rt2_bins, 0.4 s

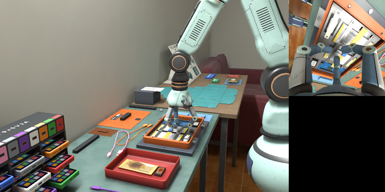R 296 38 50, 1 0 -100, 100 0 1, 25, tips 0 -21 133, 17 10 132, -18 10 132. Base. Camera 43 994 445, 37 -89 -26, -93 -37 -3

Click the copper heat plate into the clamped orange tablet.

0 131 128 136 128 128 128 206 128 128 128 128 128 128 128 128 128 128 128 128
